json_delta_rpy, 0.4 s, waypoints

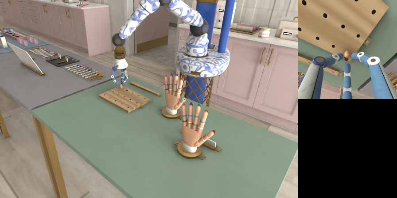R 392 -379 58, 0 0 -100, -37 -93 0, 26, tips 0 -21 147, 18 10 147, -18 10 146. Base. Camera 1477 210 622, -82 -31 -49, -36 93 2

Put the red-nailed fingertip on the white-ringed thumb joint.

{"arm": {"position": {"x": 0.2, "y": -0.3, "z": -29.0}, "rotation": {"roll": -0.4, "pitch": 0.1, "yaw": -1.5}, "thumb": {"thumb_x": 0.0, "thumb_y": 0.6, "thumb_z": 0.2}, "index": {"index_x": -0.2, "index_y": -0.3, "index_z": 0.0}, "middle": {"middle_x": 0.3, "middle_y": 0.0, "middle_z": -0.1}}, "base": {"forward": 0.2, "left": 0.0, "turn_left": 0.0}}
